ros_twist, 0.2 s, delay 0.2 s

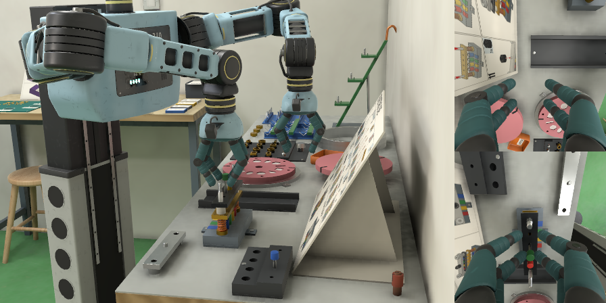R 378 -88 952, 0 0 -100, -94 -34 0, 22, tips 19 -19 131, 19 19 131, -19 13 130, -19 -13 130. L 404 209 951, 0 0 -100, -94 -34 0, 44, tips 18 30 131, 19 -30 131, -19 -30 131, -19 30 131. Base. Camera 1009 -1029 1302, -53 81 -25, 84 54 -4

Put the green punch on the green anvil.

right_twist: {linear: {x: 0.000, y: -0.001, z: -0.039}, angular: {x: 0.00, y: 0.00, z: 0.00}}
right_gripper: {position: 0.022}
right_thumb: {thumb_x: 0.000, thumb_y: 0.000, thumb_z: 0.000}
right_index: {index_x: 0.000, index_y: 0.000, index_z: 0.000}
right_middle: {middle_x: 0.000, middle_y: 0.000, middle_z: 0.000}
right_ring: {ring_x: 0.000, ring_y: 0.000, ring_z: 0.000}
left_twist: {linear: {x: 0.000, y: 0.000, z: 0.000}, angular: {x: 0.00, y: 0.00, z: 0.00}}
left_gripper: {position: 0.044}
left_thumb: {thumb_x: 0.000, thumb_y: 0.000, thumb_z: 0.000}
left_index: {index_x: 0.000, index_y: 0.000, index_z: 0.000}
left_middle: {middle_x: 0.000, middle_y: 0.000, middle_z: 0.000}
left_ring: {ring_x: 0.000, ring_y: 0.000, ring_z: 0.000}
cmd_vel: {linear: {x: 0.000, y: 0.000}, angular: {z: 0.00}}
